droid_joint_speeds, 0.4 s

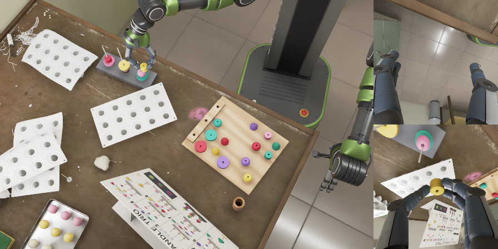R joints 49 4 106 5 -66 -154, 447 -558 175, 34 15 -93, -39 92 1, 19, tips 0 -18 145, 12 18 147, -12 19 146. L joints -5 46 30 4 -116 6, 627 163 94, 0 0 -100, -100 0 0, 126, tips 0 75 145, 12 -74 147, -12 -74 147. Torso joints 691. Camera 1074 -136 1357, -35 -16 -92, -28 96 -6

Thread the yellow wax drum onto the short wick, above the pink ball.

[0.11, 0.02, -0.06, 0.03, 0.05, -0.04, 0.97, 0.000, 0.000, 0.000, 0.000, 0.000, 0.000, 0.000, 0.000, 0.000, 0.00, 0.00, 0.00, 0.00, 0.00, 0.00, 0.00, 0.000, 0.000, 0.000, 0.000, 0.000, 0.000, 0.000, 0.000, 0.000, 0.000]
